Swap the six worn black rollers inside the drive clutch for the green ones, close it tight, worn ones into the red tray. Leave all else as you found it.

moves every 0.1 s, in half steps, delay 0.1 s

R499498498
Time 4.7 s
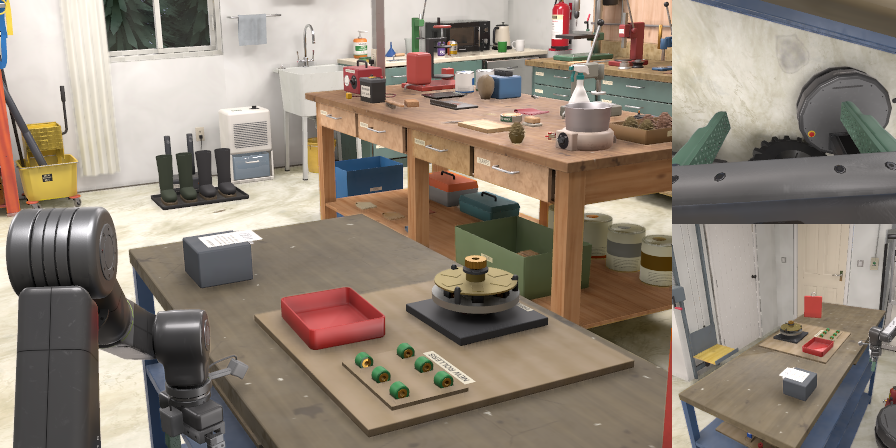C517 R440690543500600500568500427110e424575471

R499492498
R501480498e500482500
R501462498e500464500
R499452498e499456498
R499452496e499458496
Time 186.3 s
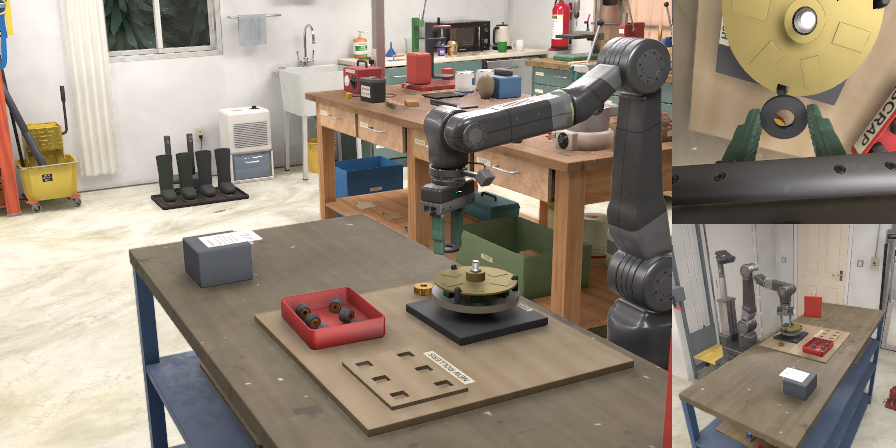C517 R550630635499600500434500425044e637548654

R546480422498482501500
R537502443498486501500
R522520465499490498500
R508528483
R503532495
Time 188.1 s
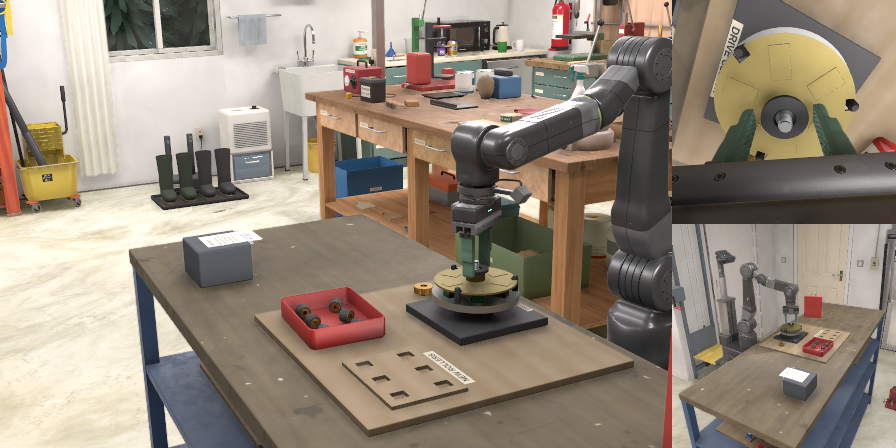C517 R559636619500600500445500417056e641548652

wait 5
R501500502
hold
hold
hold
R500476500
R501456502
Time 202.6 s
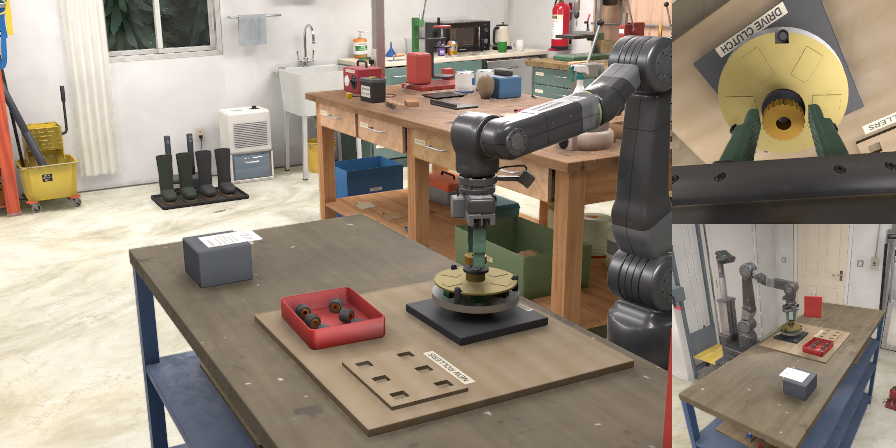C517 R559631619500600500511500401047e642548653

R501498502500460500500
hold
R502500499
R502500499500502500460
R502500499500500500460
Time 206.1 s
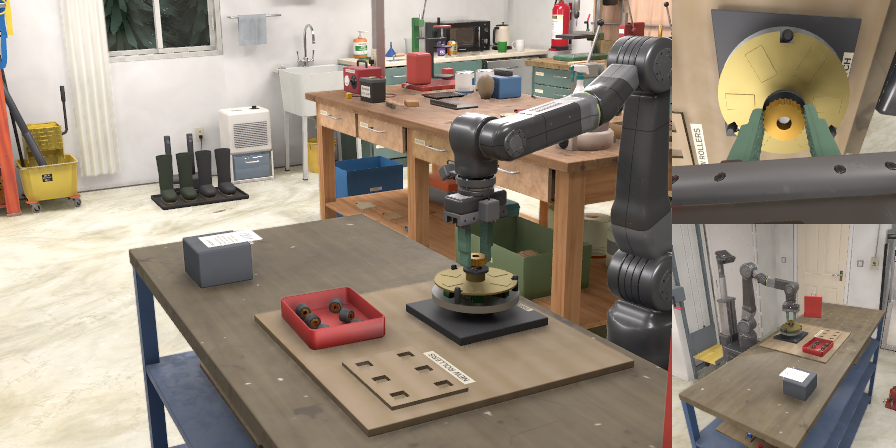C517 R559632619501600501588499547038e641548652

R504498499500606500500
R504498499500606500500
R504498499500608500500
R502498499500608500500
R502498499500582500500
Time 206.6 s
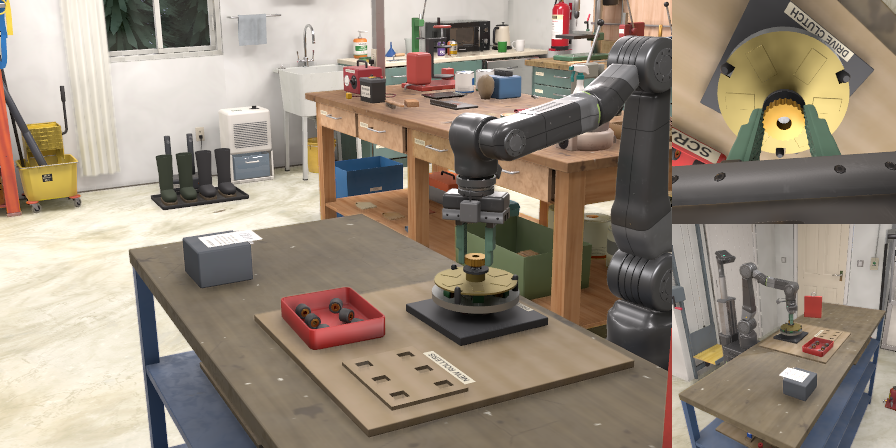C517 R559632619501600500586499449038e641548653

R502498499501540502500
hold
hold
R502498499500498500510
R502498499500498500509
hold
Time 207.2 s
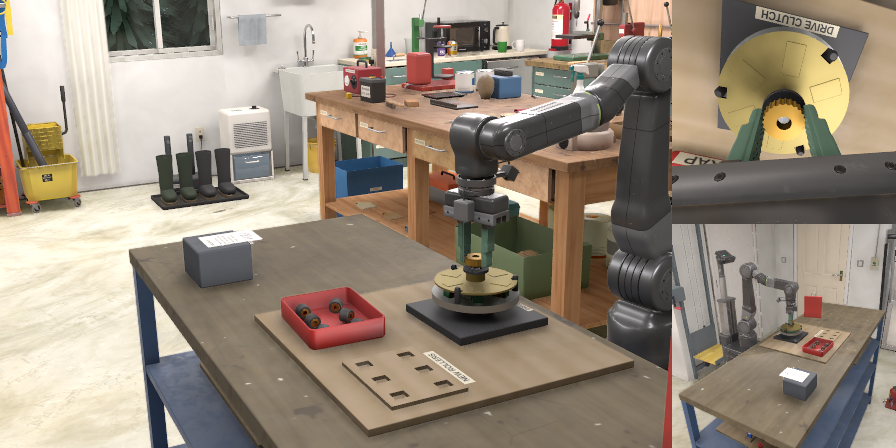C517 R559632619501600500568499427038e641548653

hold
hold
hold
R501500502500498500500
R501500502500484500500
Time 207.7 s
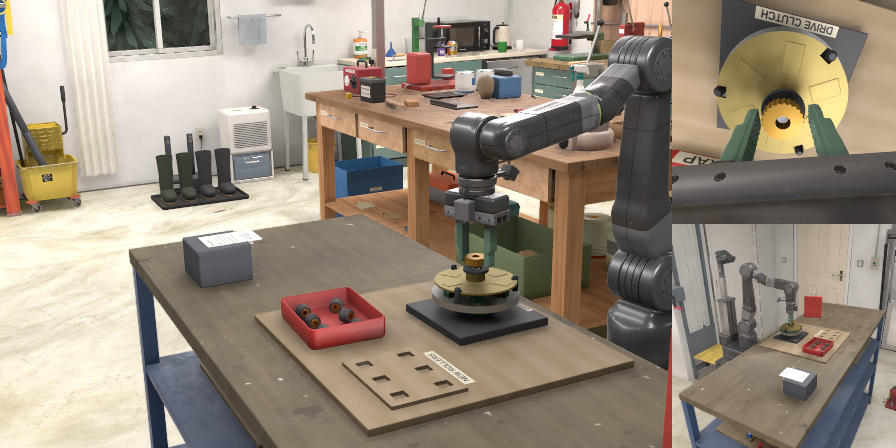C517 R559632619500600500569499427047e642548653

R502500499500464500500
R502500499500434500500
R501498502500406500500
R501498502500396500500
R502500499500394500500
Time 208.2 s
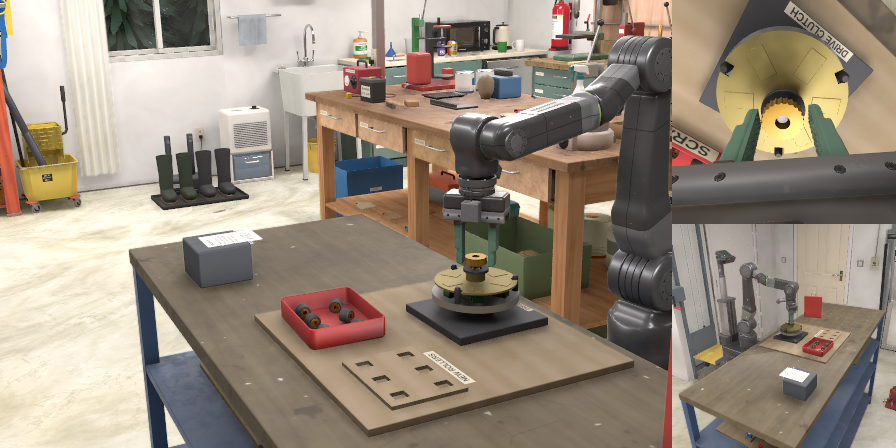C517 R559632619501600500595499468047e641548653

R502500499498392501500
R501500502498392501500
R501498502500392500500
R500498500500392500500
R502500499500394500500
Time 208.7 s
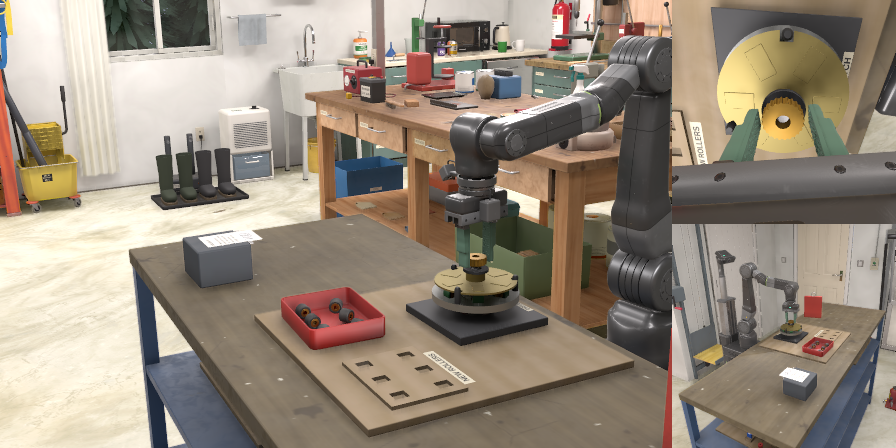C517 R559632619500600500576500565047e641548653

R502500501500394500500
R501500502500392500500
R501500502500392500500
R500498500500392500500
R502498499500392500500
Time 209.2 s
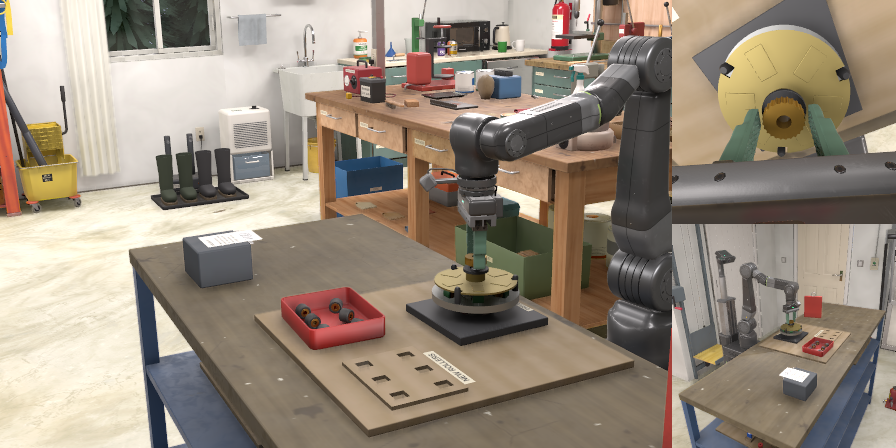C517 R559632619500600500484500599047e641548653

R502500501498394501500
R501500502498394501500
R501500502501392502500
R500500500501392502500
R502498499500394500500
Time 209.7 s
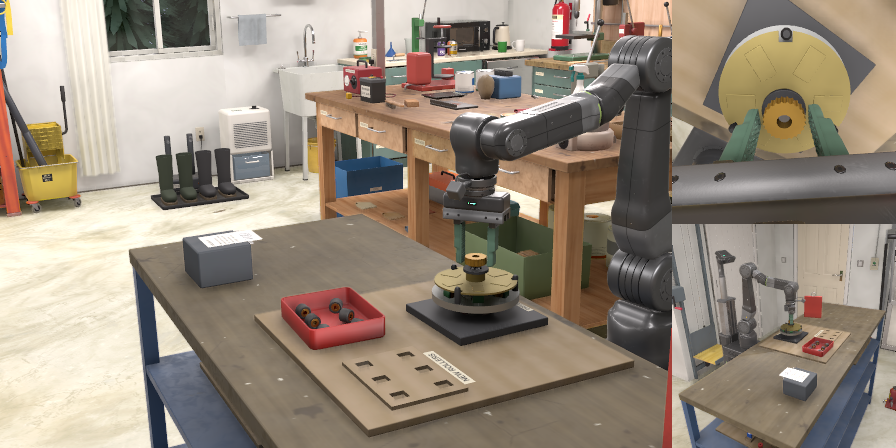C517 R559632619500600500407500537047e642548653

R502498499500394500500
R500500500500392500500
R501500502500392500500
R501500502500392500500
R502498501500392500500
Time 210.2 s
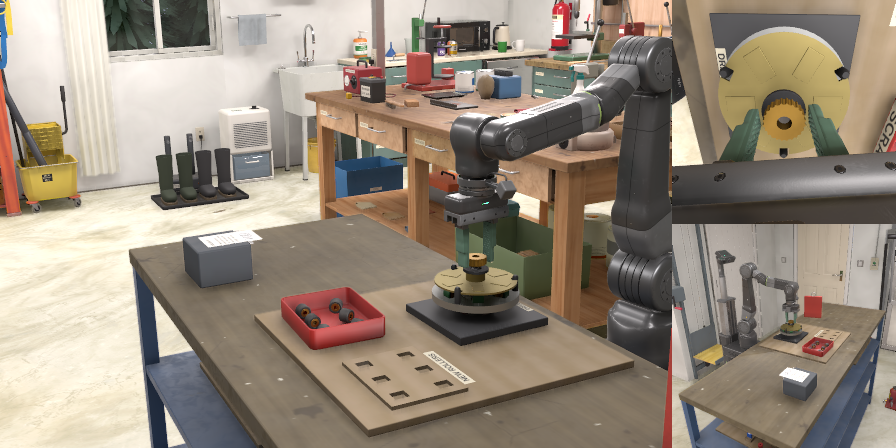C517 R559632619500600500421500439047e642548653

R502498499500394500500
R502500499498394501500
R500500500498392501500
R501498502501400502500
R501500502501438502500
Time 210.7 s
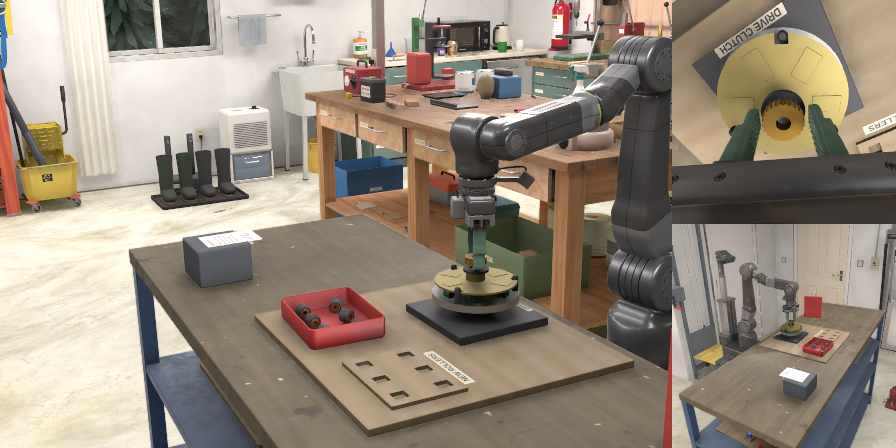C517 R559632619500600499511499401047e641548653

hold
hold
R502498499500500500460
R502498499500500500460
R501498502500500500460
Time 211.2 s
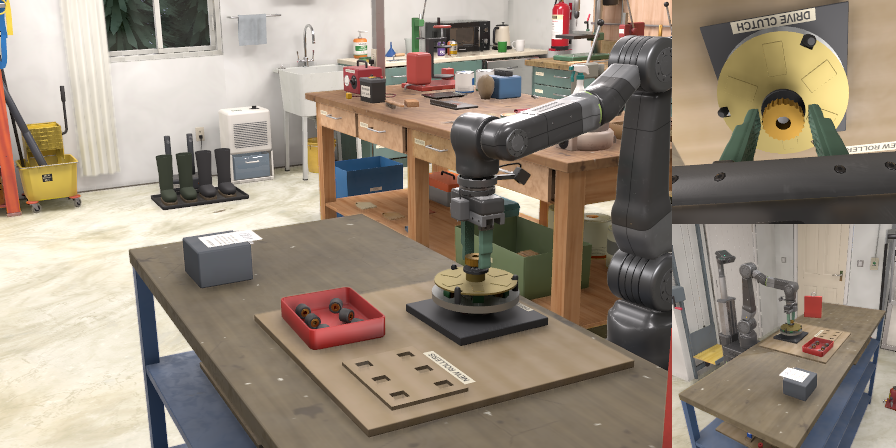C517 R559632619500600500538500408047e642548653

R501500502
R502500499500500500490
R502500499500500500490
R502500499500504500490
R502502499500516500500
R502502499500536500500
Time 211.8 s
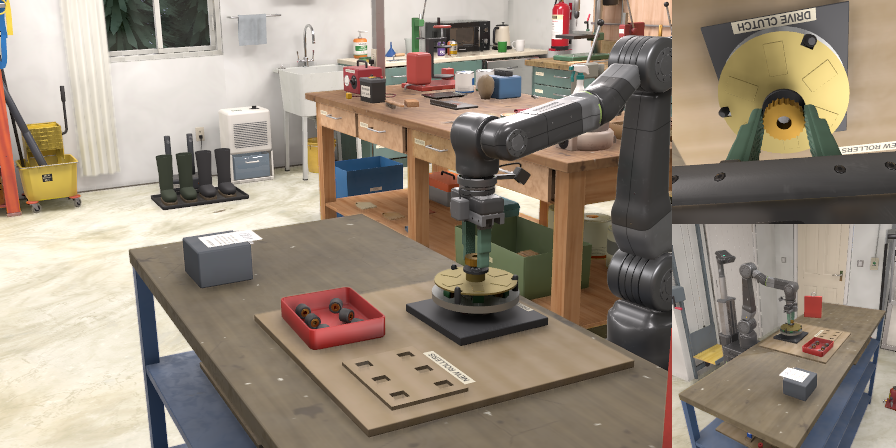C517 R559632619500600500537500407039e642548653

R502504499500566500500
R502504499500594500500
R502504499500606500500
R502504499500608500500
R502502499500608500500
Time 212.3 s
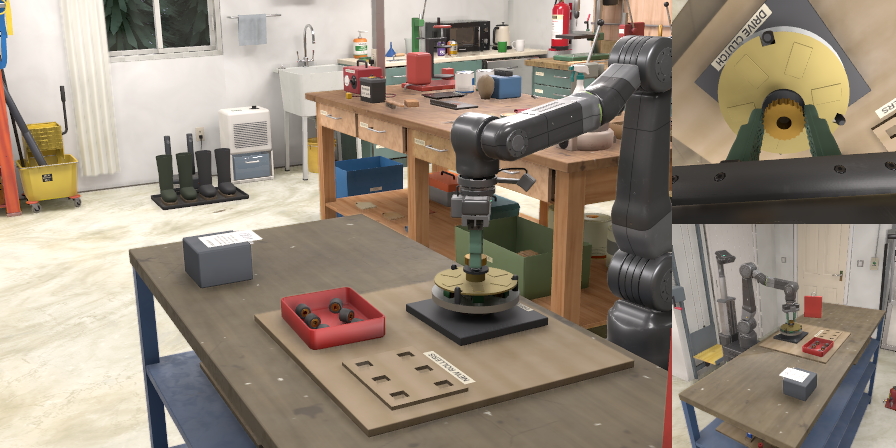C517 R559632619500600500470500404039e642548653

R502502501500610500500
R502502501500610500500
R502502501500608500500
R502502501500608500500
R502502501500608500500
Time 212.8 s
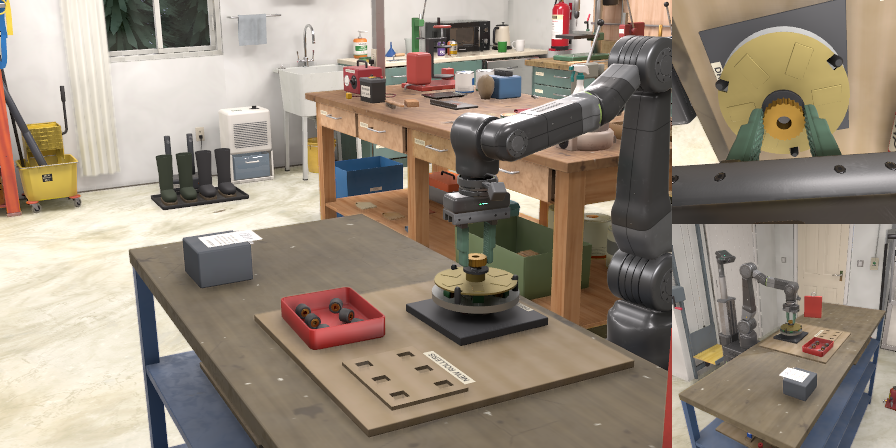C517 R559632619500600500403500476039e642548653

R502502501500608500500
R502502501500610500500
R502502501500610500500
R504502501500608500500
R504502501500608500500
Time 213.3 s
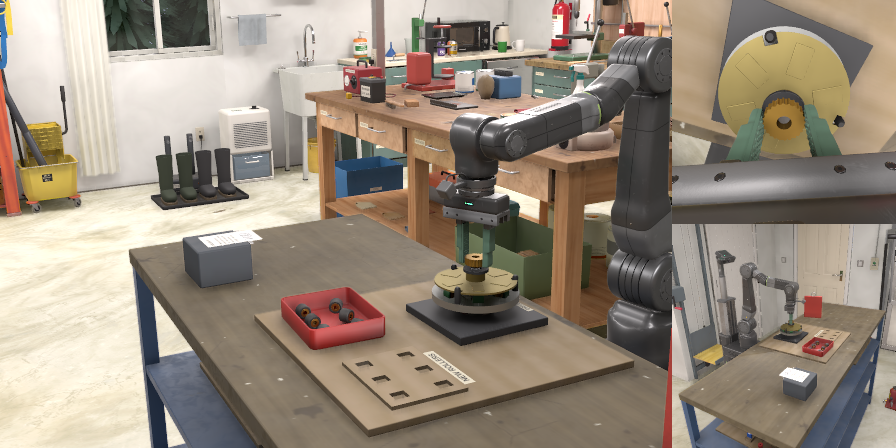C517 R559632619500600500430500571039e641548652

R504502501500608500500
R504502501500608500500
R504502501500610500500
R504502501500610500500
R504502501500608500500
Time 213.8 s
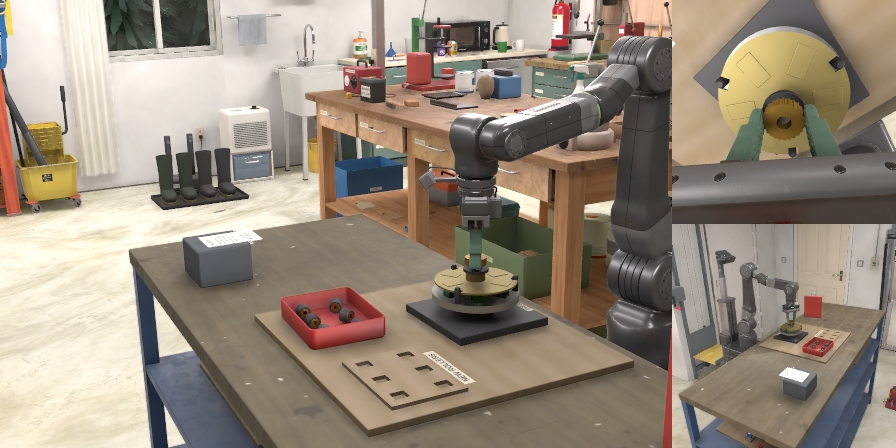C517 R559632619500600500525500597039e641548652

R504500499500608500500
R504500499500608500500
R504500499500608500500
R504500499500610500500
R504500499500610500500
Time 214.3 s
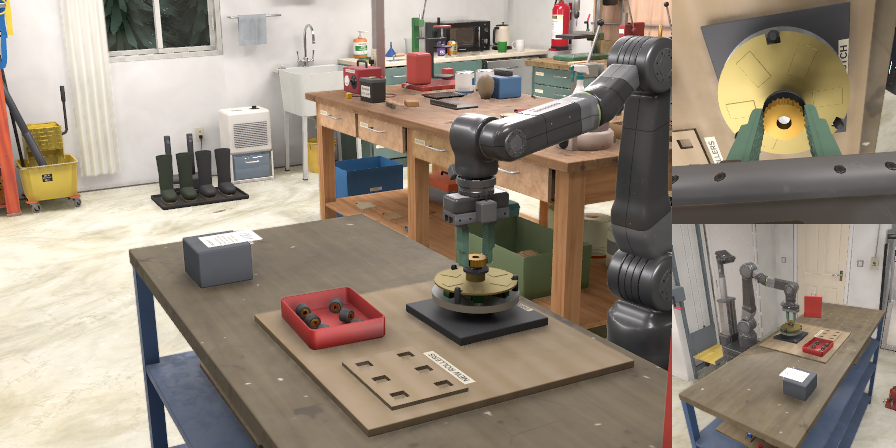C517 R559632619500600500596500529039e641548653

R504500499500608500500
R502500499500608500500
R502500499500602500500
R502500499500562500500
R502500499500520500500
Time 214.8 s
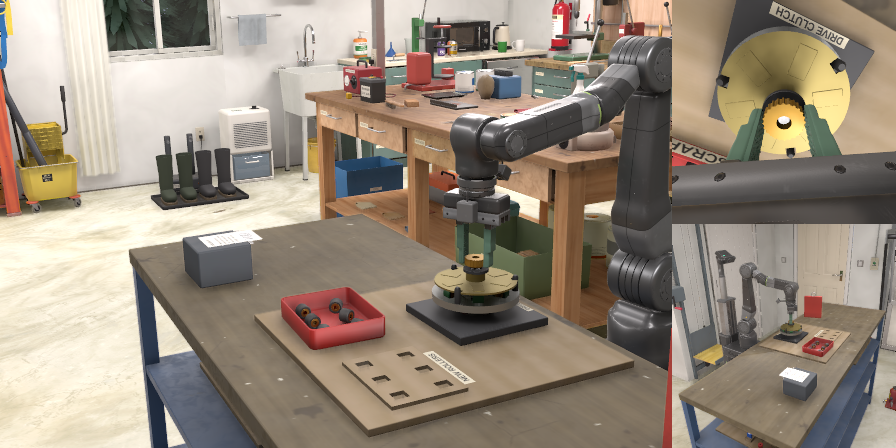C517 R559632619500600500575500434039e642548653

hold
hold
R502500499500500500510
R502500499500500500509
hold
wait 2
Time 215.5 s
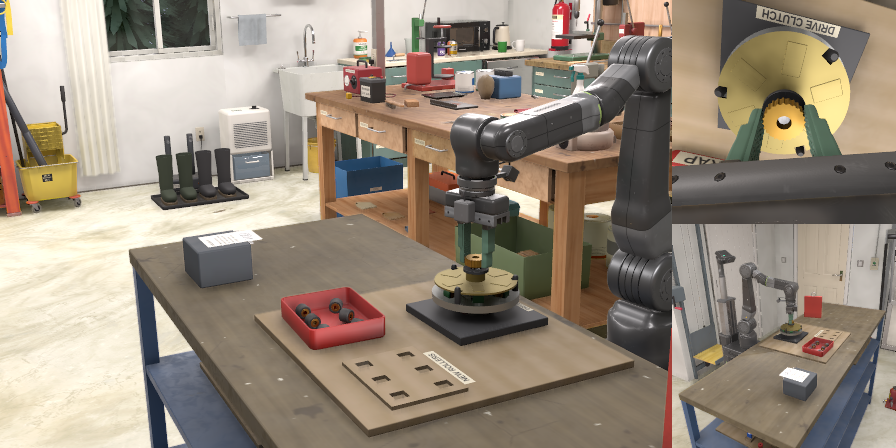C517 R559632619500600500569500427044e642548653

hold
R501498502500498500500
R500498500500484500500
R502500499500464500500
R502500501500434500500
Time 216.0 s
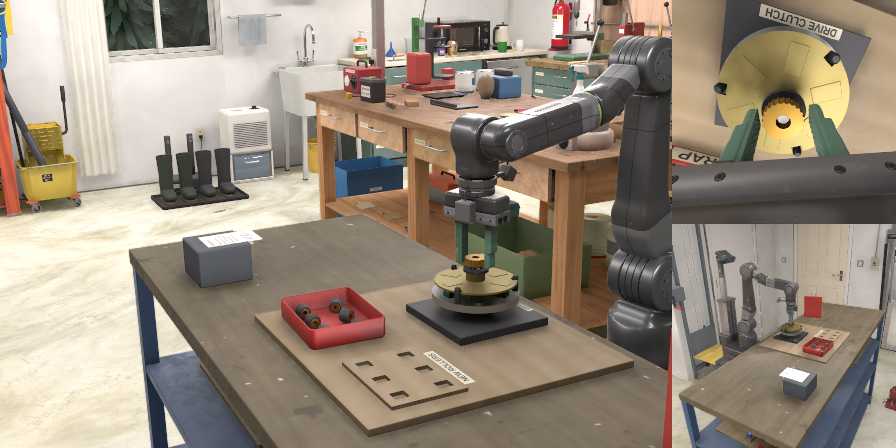C517 R559632619500600500575500434048e642548653

R501500502500406500500
R501500502500394500500
R500500500500394500500
R502498499500394500500
R502498499500392500500
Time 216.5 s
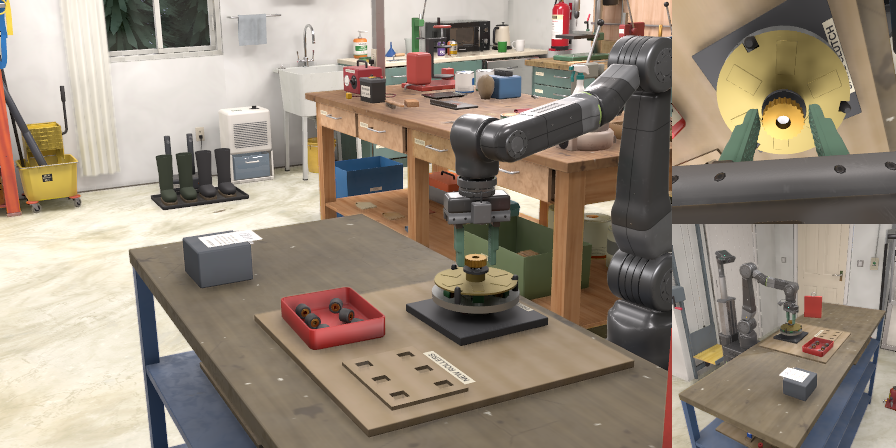C517 R559632619500600500598500518048e641548653

R501500502500392500500
R501500502500392500500
R501500502500392500500
R502498499500394500500
R502498499500394500500
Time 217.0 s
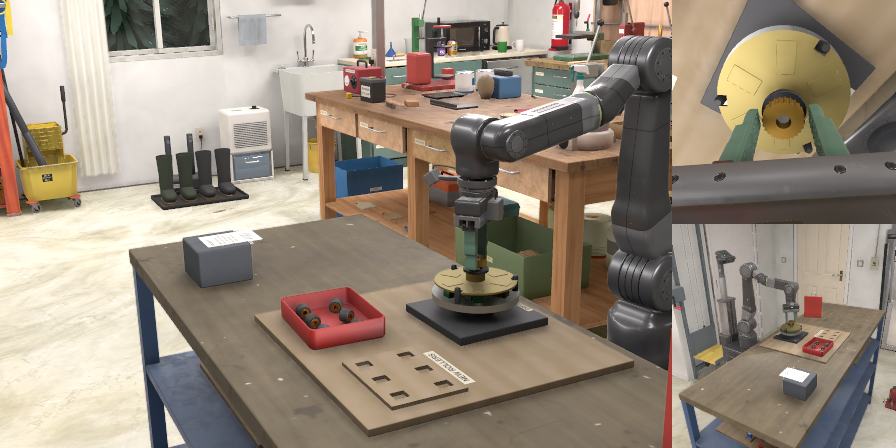C517 R559632619500600500534500594048e642548653

R501500502500392500500
R501500502500392500500
R500500500500392500500
R502498499500392500500
R502500501500394500500
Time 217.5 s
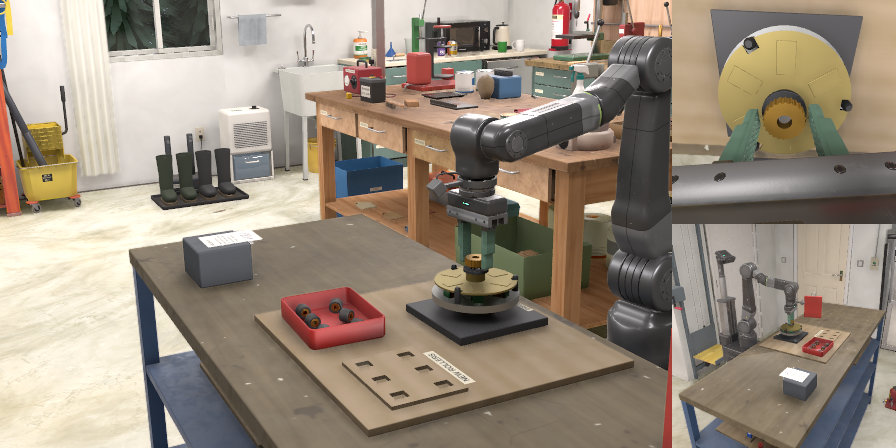C517 R559632619500600500437500578048e641548653

R501500502500394500500
R500500500500392500500
R500498500501392502500
R502498501501394502500
R502500501500394500500
